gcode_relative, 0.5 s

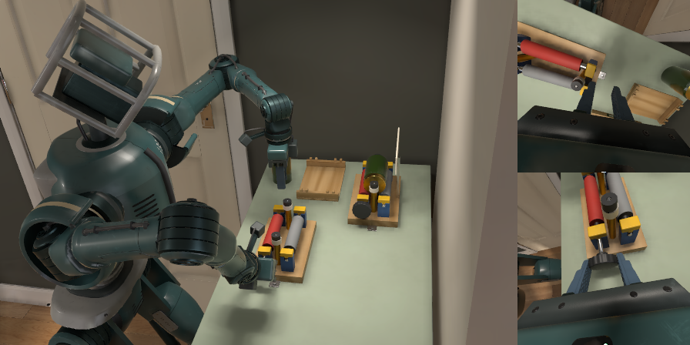R 321 41 56, 1 71 -71, 100 0 1, 46. L 327 299 138, 0 0 -100, -11 99 0, 30. Base. Camera 635 -919 957, -25 81 -53, 97 23 -9

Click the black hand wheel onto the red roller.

T1 G91 G1 X-0.1 Y9.8 Z0.0 A0.3 B0.4 C0.0 S36.6
